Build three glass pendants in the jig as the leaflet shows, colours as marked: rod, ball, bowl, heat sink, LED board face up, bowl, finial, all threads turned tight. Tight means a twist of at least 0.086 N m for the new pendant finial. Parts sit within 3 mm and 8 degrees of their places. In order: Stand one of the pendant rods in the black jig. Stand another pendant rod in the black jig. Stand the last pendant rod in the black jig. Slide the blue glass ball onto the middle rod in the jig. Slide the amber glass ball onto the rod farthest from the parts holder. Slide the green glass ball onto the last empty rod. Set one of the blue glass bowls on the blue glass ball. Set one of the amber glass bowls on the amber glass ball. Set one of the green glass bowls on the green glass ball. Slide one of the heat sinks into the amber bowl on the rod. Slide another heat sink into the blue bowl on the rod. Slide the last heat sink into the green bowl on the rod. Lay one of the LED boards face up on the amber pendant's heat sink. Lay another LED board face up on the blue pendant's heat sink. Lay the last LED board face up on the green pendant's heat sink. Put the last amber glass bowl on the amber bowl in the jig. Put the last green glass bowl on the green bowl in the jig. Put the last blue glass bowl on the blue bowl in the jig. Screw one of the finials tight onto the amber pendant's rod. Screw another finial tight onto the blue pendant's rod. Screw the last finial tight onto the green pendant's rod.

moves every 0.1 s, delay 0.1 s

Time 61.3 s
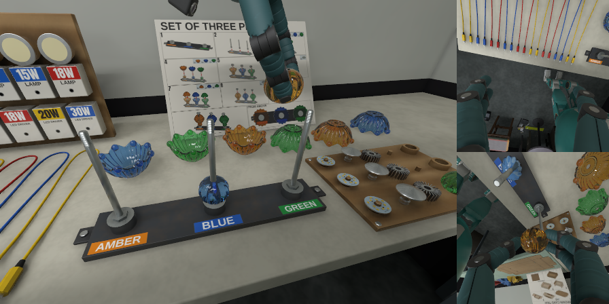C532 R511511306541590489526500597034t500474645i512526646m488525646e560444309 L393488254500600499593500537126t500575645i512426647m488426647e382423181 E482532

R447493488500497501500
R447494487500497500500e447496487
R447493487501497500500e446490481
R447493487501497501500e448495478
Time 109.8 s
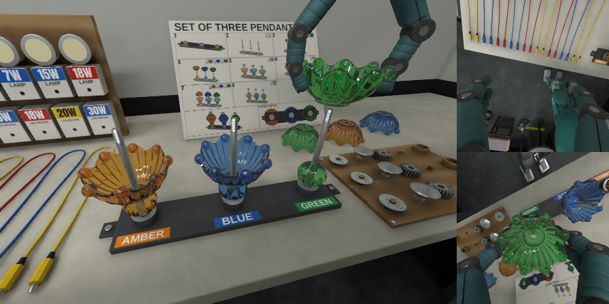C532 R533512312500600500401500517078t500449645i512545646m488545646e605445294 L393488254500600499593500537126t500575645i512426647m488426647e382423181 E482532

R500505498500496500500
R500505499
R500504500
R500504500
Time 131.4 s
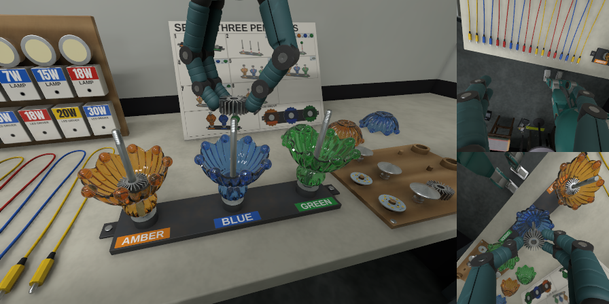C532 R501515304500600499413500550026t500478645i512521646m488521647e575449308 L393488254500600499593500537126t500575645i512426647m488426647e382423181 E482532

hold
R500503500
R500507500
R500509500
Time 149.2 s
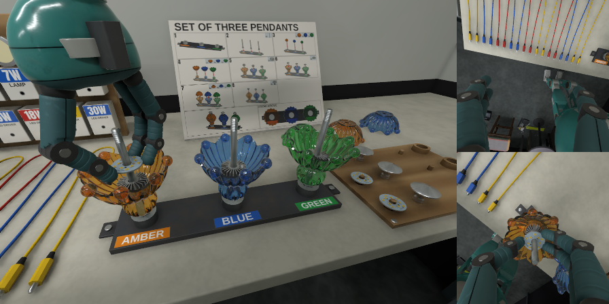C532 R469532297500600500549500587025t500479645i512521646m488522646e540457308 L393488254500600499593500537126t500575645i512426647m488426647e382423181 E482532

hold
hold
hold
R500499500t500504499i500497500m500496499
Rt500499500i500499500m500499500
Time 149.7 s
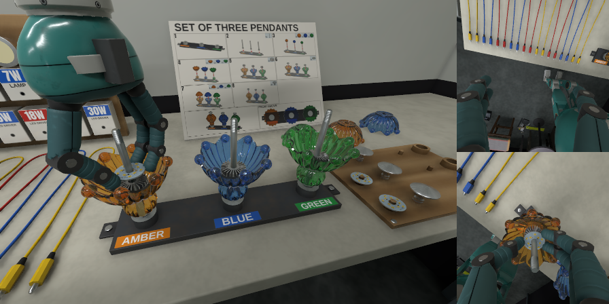C532 R469534297500600500549500587025t500479645i512521646m488522646e540458308 L393488254500600499593500537126t500575645i512426647m488426647e382423181 E482532

R500497500t500499500i500501500m500502500
R500495500t500498500i500503500m500503500
R500496500t500497500i500504500m500504500
hold
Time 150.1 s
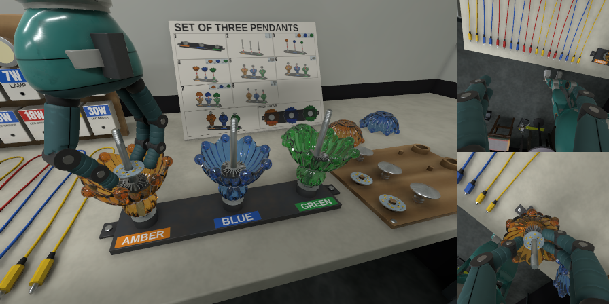C532 R469533297500600500549500587029t500477646i512523646m488524646e540457308 L393488254500600499593500537126t500575645i512426647m488426647e382423181 E482532

Rt500497500m500501500
Ri500501500
R500498500t500496500i500504500m500503500
R500490500t500496500i500504500m500504500
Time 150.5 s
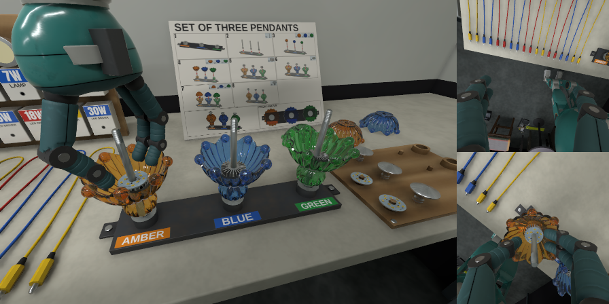C532 R469533297500600500549500587036t500473646i512526646m488526646e541457308 L393488254500600499593500537126t500575645i512426647m488426647e382423181 E482532

R501478500500499500500i500504500
R507464501500493500500t500498500
R516457502500485500500
R525466502500475500500
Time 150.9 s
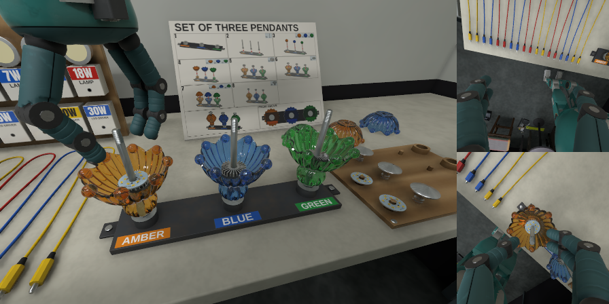C532 R471521297500600501542500591043t500469646i512530647m488530647e543452308 L393488254500600499593500537126t500575645i512426647m488426647e382423181 E482532

R532481503499467500500e532489503
R535493503499464499500
R535499503500464499500
R534502503500464500500
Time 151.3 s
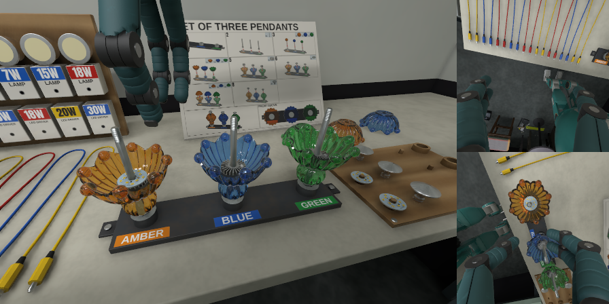C532 R485513298500600500496500600044t500469646i512530647m488530647e556447309 L393488254500600499593500537126t500575645i512426647m488426647e382423181 E482532

R535505502499464500500
R535505503499464500500
R535504503500464500500
R535504503500464500500e535501493
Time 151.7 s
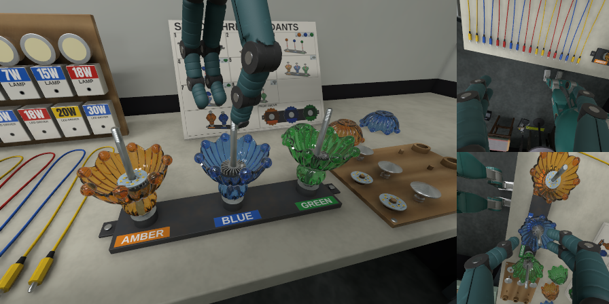C532 R500515299500600500445500584044t500469646i512530647m488530647e572449309 L393488254500600499593500537126t500575645i512426647m488426647e382423181 E482532

R534504502500464500500e535500491
R534504502500464500500e535502489
R535504503500463500500e534502487
R535505503500463499500
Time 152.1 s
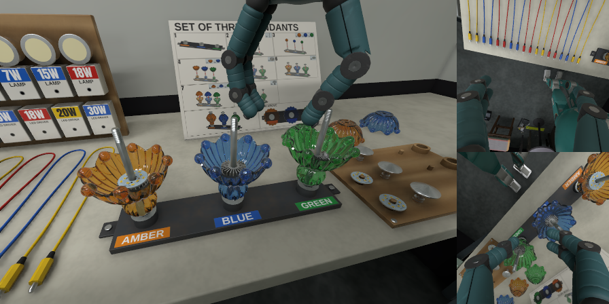C532 R515517300499600500410499544044t500469646i512530647m488530647e587450305 L393488254500600499593500537126t500575645i512426647m488426647e382423181 E482532

R535505503500464499500
R535504503500464500500
R534504502499464500500
R534504502499464500500
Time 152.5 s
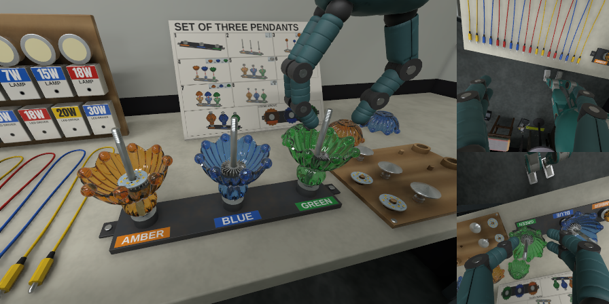C532 R530519301500600500400500491044t500469646i512530647m488530647e603451298 L393488254500600499593500537126t500575645i512426647m488426647e382423181 E482532

R535504503500463500500
R535505503500463500500
R535505503500463500500
R535507503500463500500
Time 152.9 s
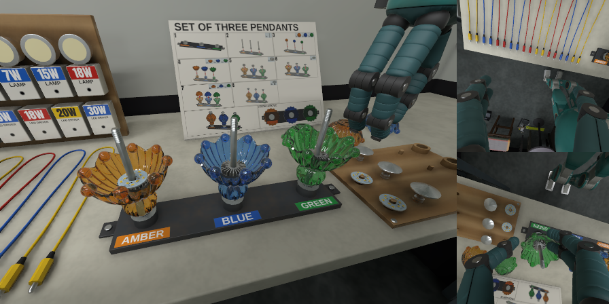C532 R545521302500600500419500441044t500469646i512530647m488530647e616450287 L393488254500600499593500537126t500575645i512426647m488426647e382423181 E482532

R534512503500464500500
R531522502500467500500
R527531502500472500500
R518538501500481500500
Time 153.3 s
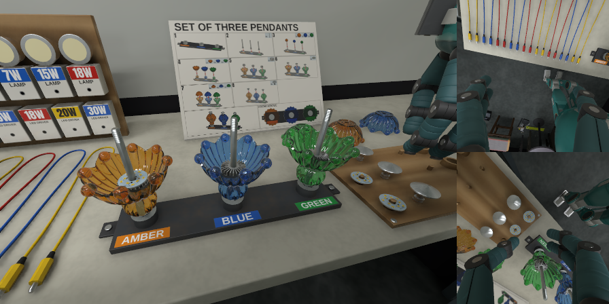C532 R559528303500600500457500409044t500469646i512530647m488530647e625449276 L393488254500600499593500537126t500575645i512426647m488426647e382423181 E482532

R509541501501490500500e499510505
R502535500501496500500
R500525500
R500513499
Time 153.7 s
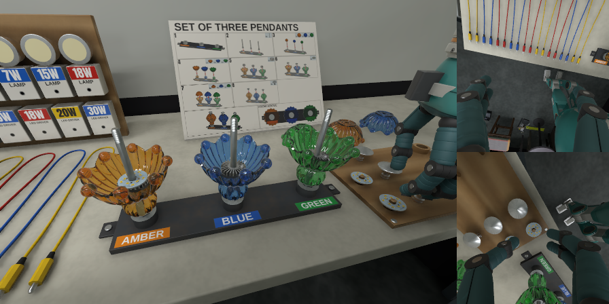C532 R563544304500600500471500404044t500469646i512530647m488530647e625453277 L393488254500600499593500537126t500575645i512426647m488426647e382423181 E482532

R500504500
R500500500500500500500
hold
R500501500
R500509501
R501517501
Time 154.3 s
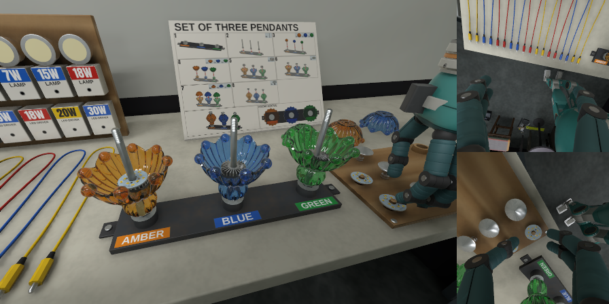C532 R563546304500600500470500404044t500469646i512530647m488530647e625455278 L393488254500600499593500537126t500575645i512426647m488426647e382423181 E482532

R501521500
R500519500
R500511500
hold
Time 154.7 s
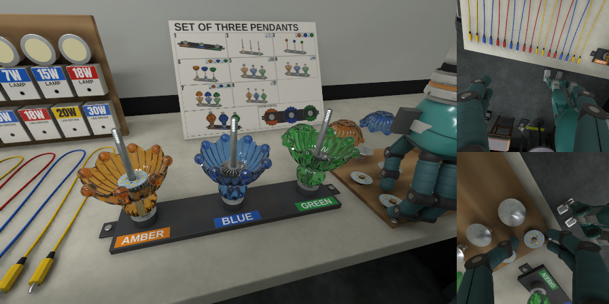C532 R563554304500600500470500404044t500469646i512530647m488530647e624459280 L393488254500600499593500537126t500575645i512426647m488426647e382423181 E482532

hold
hold
Rt500505500i500496500m500497501
R499501500t500512500i500488500m500489501
Rt500512500
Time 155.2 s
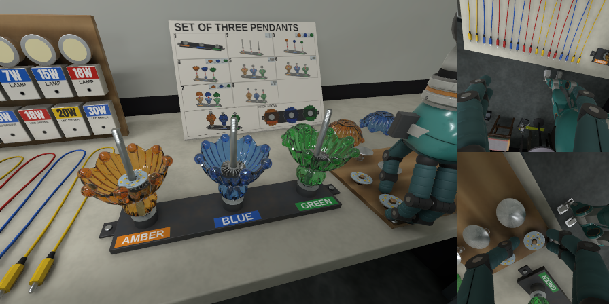C532 R563554304500600500470500404040t500472646i512528647m488530646e624459280 L393488254500600499593500537126t500575645i512426647m488426647e382423181 E482532

R500502500t500506500i500489500m500488500
Ri500499500m500499500
Rt500505498i500498499m500497499
R500502500t500509497i500496498m500496498
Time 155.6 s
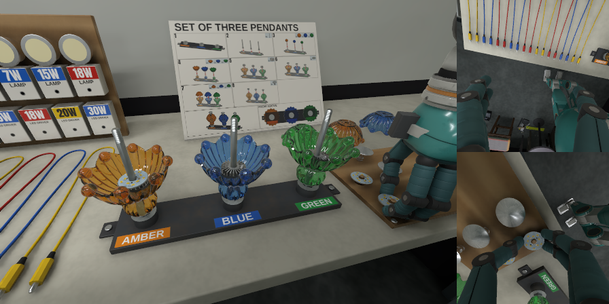C532 R563554304500600500470500404027t500478646i512521647m488522647e624460280 L393488254500600499593500537126t500575645i512426647m488426647e382423181 E482532

Rt500510496i500493497m500493497
Ri500493498m500493498
hold
hold
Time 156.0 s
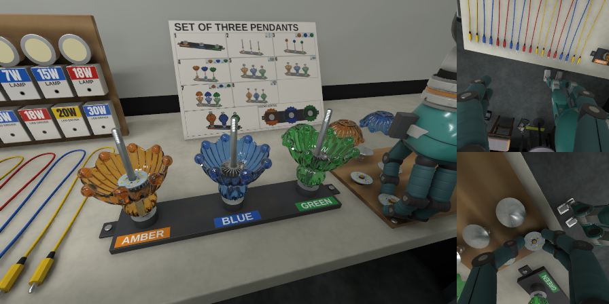C532 R563555304500600500470500404025t500479645i512521646m488522646e624460280 L393488254500600499593500537126t500575645i512426647m488426647e382423181 E482532

hold
R500499499
R500491499
R499479500
R496463501500502500500
R491453501500505500500
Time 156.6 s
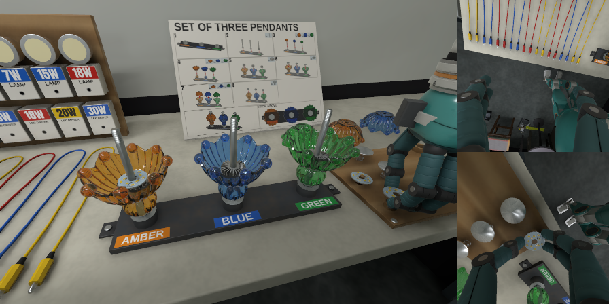C532 R563548304500600500470500405025t500479645i512521647m488522647e624457279 L393488254500600499593500537126t500575645i512426647m488426647e382423181 E482532

R481452501500509500500
R471456501499513500500
R462463501499517499500e478495525
R455469501500521499500e470497532
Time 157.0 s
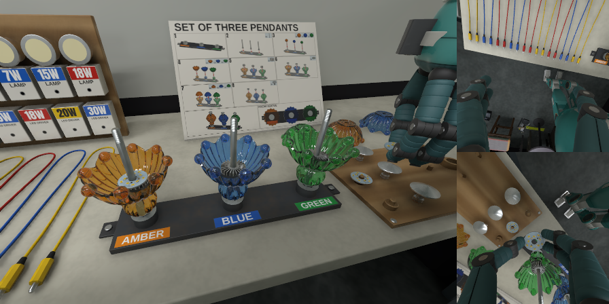C532 R553528304500600500456500410025t500479645i512521647m488522647e623452280 L393488254500600499593500537126t500575645i512426647m488426647e382423181 E482532

R451475501500523500500e464499534
R449478500500524500500
R449480500500524500500
R449480501500524500500
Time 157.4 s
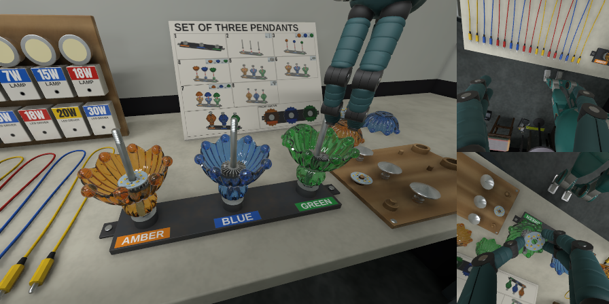C532 R532518304500600500428500430025t500479645i512521647m488522647e608451294 L393488254500600499593500537126t500575645i512426647m488426647e382423181 E482532

R449480501500524500500
R450482500500524500500e451491519
R454493500500522500500
R460505500500519501500
